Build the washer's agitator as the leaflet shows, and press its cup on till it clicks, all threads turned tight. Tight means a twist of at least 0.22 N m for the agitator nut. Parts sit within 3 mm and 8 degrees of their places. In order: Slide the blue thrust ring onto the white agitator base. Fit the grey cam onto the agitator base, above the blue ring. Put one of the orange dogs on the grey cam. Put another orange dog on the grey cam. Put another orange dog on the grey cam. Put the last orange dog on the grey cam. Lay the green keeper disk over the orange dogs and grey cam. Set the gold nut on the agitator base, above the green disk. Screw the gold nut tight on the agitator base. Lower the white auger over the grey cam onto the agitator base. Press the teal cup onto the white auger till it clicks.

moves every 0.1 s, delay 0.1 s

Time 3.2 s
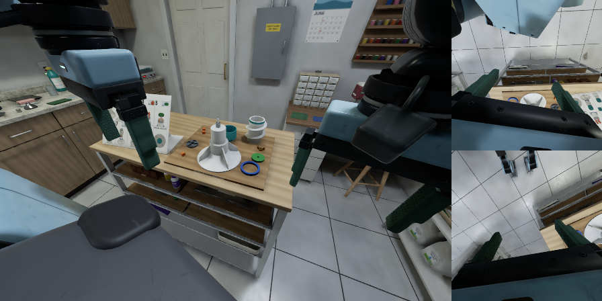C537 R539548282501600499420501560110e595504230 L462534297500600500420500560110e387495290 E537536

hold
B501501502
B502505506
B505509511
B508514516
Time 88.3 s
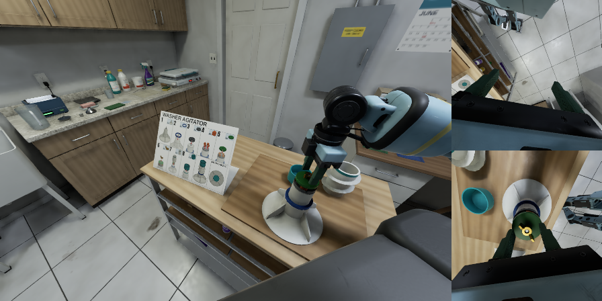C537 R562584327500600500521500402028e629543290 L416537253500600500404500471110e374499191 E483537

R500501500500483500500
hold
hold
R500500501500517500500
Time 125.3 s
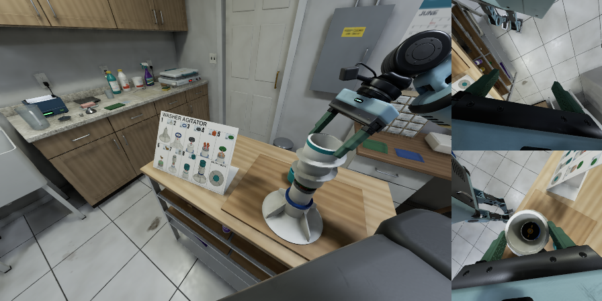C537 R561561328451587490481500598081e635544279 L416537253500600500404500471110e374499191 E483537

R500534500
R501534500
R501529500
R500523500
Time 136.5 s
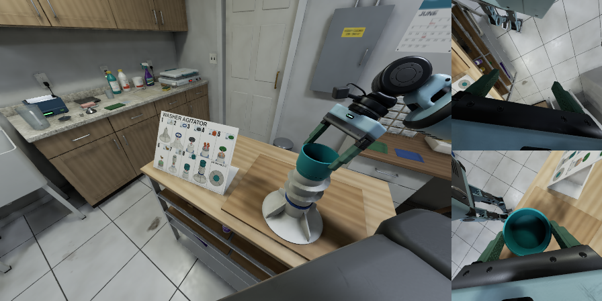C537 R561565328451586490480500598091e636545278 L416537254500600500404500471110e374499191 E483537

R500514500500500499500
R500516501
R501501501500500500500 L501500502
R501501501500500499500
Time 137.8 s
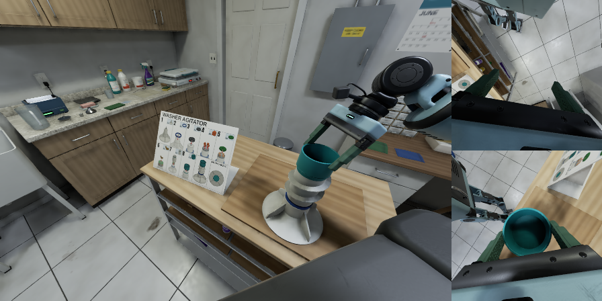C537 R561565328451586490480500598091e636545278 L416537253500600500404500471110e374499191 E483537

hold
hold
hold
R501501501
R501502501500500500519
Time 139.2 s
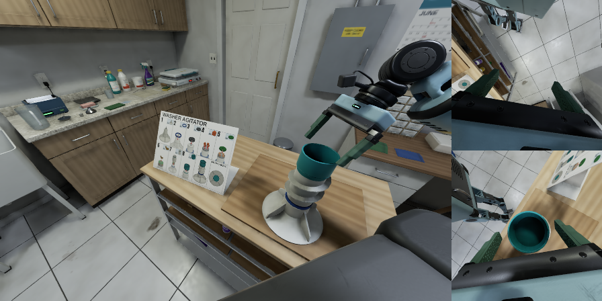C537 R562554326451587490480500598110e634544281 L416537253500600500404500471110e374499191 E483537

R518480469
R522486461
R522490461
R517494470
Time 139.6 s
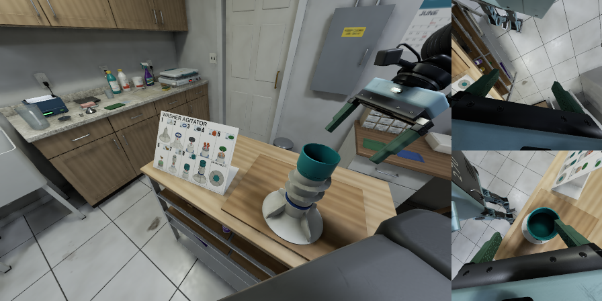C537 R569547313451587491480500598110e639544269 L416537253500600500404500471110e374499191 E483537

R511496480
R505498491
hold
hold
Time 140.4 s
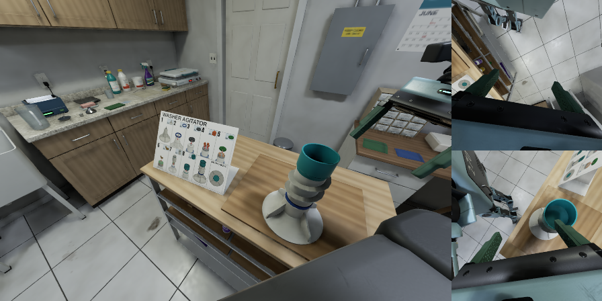C537 R574545306451587490480500598110e641545265 L416537253500600500404500471110e374499191 E483537

hold
hold
hold
hold
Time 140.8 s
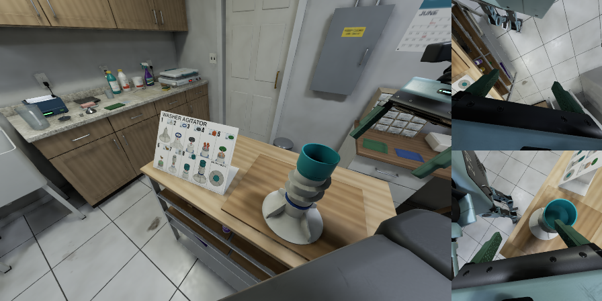C537 R574545306451587490480500598110e641545265 L416537253500600500404500471110e374499191 E483537

done
